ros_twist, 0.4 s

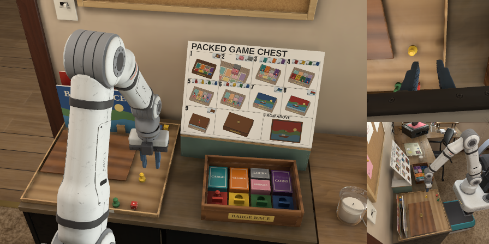R 479 -48 96, 0 -1 -100, 4 -100 1, 30. Base. Camera -395 -282 1007, 76 12 -64, 15 -99 0

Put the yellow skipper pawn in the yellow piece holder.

twist: {linear: {x: 0.014, y: 0.074, z: -0.038}, angular: {x: 0.00, y: 0.00, z: 0.00}}
gripper: {position: 0.030}
cmd_vel: {linear: {x: 0.000, y: 0.000}, angular: {z: 0.000}}
